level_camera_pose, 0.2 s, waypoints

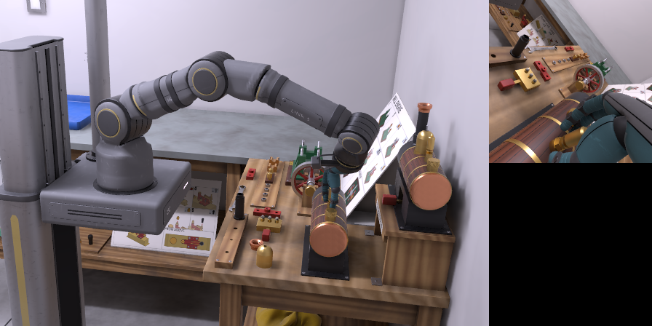R 210 490 1122, 0 100 0, -7 0 100, 26, tips 13 20 104, 20 59 105, 5 59 105. Base. Camera 636, 1 34 94, 100 -4 0
R552623531500600500493500600026t500500500i500500500m500500500 B500500500

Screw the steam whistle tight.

R552623531500600500493500600024t500502500i500498500m500498500
